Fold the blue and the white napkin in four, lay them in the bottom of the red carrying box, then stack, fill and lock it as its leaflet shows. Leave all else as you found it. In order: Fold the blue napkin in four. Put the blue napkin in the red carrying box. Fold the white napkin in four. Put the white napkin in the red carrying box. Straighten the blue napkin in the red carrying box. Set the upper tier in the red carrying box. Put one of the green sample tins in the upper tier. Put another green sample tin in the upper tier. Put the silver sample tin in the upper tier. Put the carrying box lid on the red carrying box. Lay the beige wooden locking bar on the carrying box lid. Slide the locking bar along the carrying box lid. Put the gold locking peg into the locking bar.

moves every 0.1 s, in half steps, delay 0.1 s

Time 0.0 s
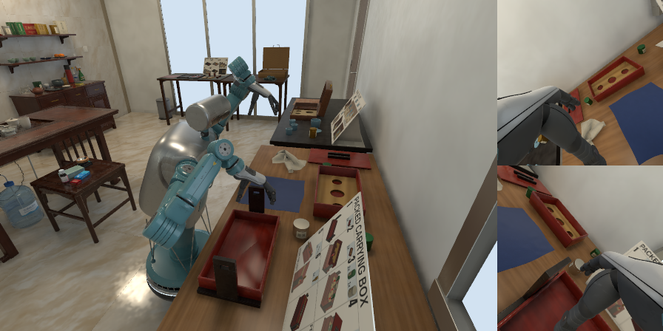C528 R503632434500600500600500495096t515488623i521606624m504606625e438624391 L514584536500600500400500505096t515512623i521394624m504394625e488571602

hold
R500496500 L500496500
R498488499e502492501 L497488501e505498496
R497478501e500484500 L496478500e508492493
R497468501e504478502 L494468499e506482492
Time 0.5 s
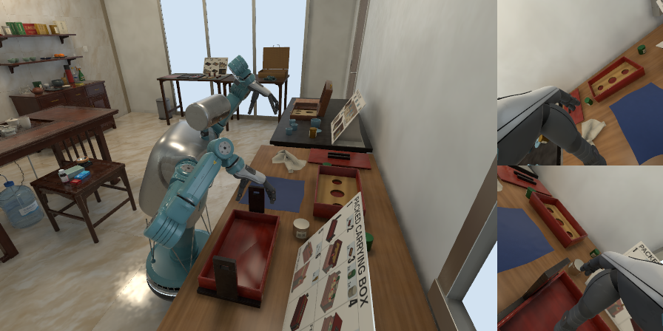C528 R503630434500600500600500495096t515488623i521606624m504606625e438624391 L514582536500600500400500505096t515512623i521394624m504394625e488570601

R497460501501500498500e510474503 L496460500501500498500e499472493
R498452499e518474505 L497452501e496468491
R498444499e530476507 L497444501e493466487
R500450500e523470508 L500450500e492466489
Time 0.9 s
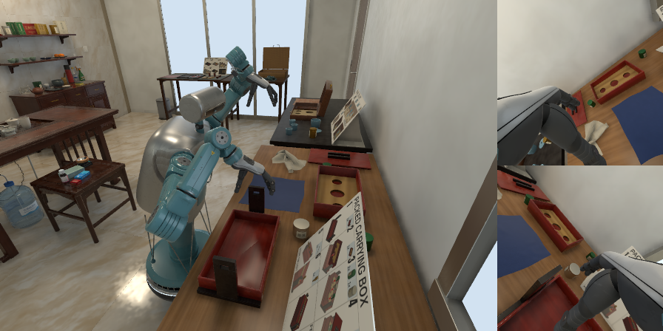C528 R502620434501600500600499495096t515488623i521606624m504606625e440619392 L512573536501600500400501505096t515512623i521394624m504394625e488565599

R500456500e511466506 L501458498e491466495
R499458502498500499500e502464505 L500460500e490464497
R500458500e499460506 L500458500e489462499
R500458500e497458505 L500456500e489462499
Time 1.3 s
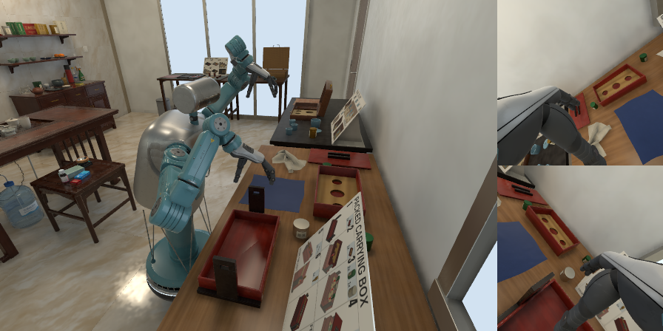C528 R502610435501600500600499495096t515488623i521606624m504606625e444612393 L512563536501600500400501505096t515512623i521394624m504394625e486557597

R500452500e501458507 L500452500e488460496
R500452500e501456507 L500452500e488460494
R500456500e497458505 L500456500e488464496
R502460501e497462505 L500462500e490466497
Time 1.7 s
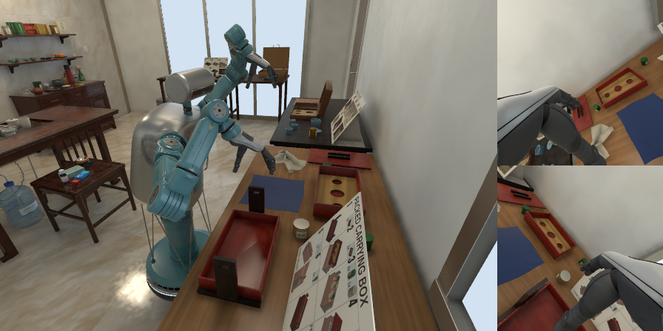C528 R502601434501600500600499495096t515488623i521606624m504606625e444603394 L512553536501600500400501505096t515512623i521394624m504394625e483549596

R502460501e499462506 L502460501e490466497
R500460500e497462505 L503458499e491466495
R500460500e497462505 L501460498e491464495
R500460500e497460505 L500460500e490464497
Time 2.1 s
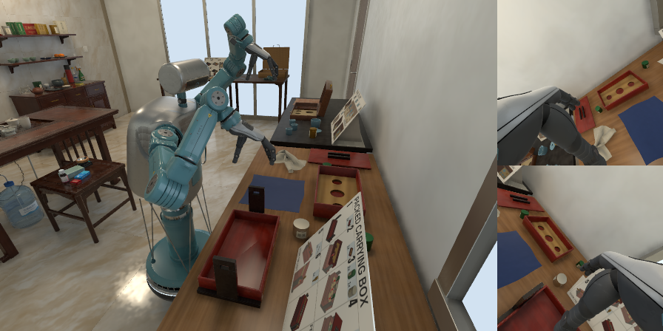C528 R502592435501600500600499495096t515488623i521606624m504606625e443595396 L513544536501600500400501505096t515512623i521394624m504394625e481541595

R500460500e497460505 L502460501e491466495
R502460501e499462506 L502460501e491466495
R503462499e497462505 L503462499e493466496
R501462498e495460504 L501460498e493464496
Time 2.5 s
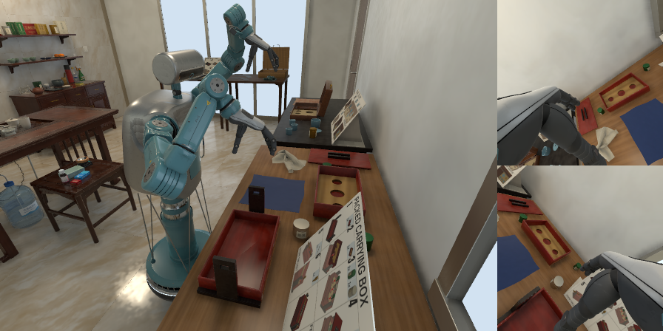C528 R502583435501600500600499495096t515488623i521606624m504606625e443587397 L513536536501600500400501505096t515512623i521394624m504394625e479534594

R500460500500500500500e497458505 L503460499e493464496
R502460501e499458506 L503460499e493464496
R503464499e495460504 L504464500e495466497
R503472499500500500500e492466503 L503474499499500502500e497472501
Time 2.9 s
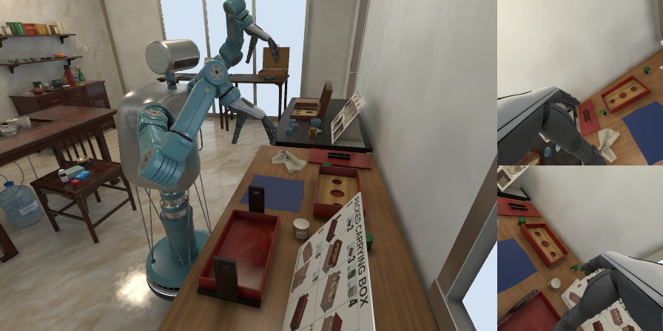C528 R502575434501600500600499495096t515488623i521606624m504606625e442579398 L513528536501600500400501505096t515512623i521394624m504394625e478526593

R502484501e496478503 L503484499e499482502
hold
R502500501499500502500
R500498500
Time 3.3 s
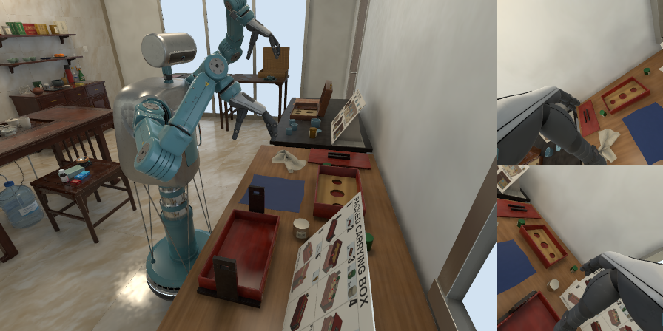C528 R503573435500600500600500495096t515488623i521606624m504606625e441574399 L514525536500600500400500505096t515512623i521394624m504394625e477522593

hold
hold
hold
B498502496
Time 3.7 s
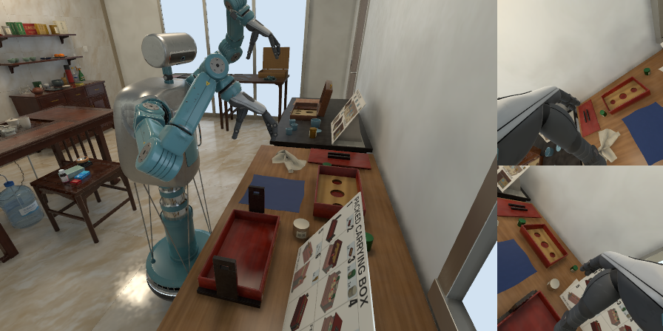C528 R503572435500600499600500495096t515488623i521606624m504606625e442574399 L514525536500600500400500505096t515512623i521394624m504394625e477522593

B492509483
B483519465
R495496502501500498500 B476527451
B474530446
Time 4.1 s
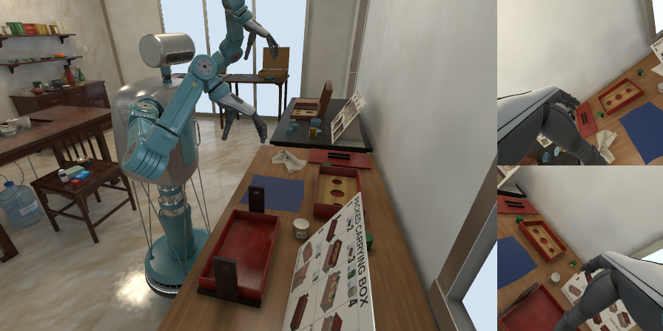C528 R491573432500600500599500487096t515488623i521606624m504606625e431574401 L510525533500600500401500513096t515512623i521394624m504394625e477522593

L499500502 B476527451
R504502500 B483519464
B492509483
hold
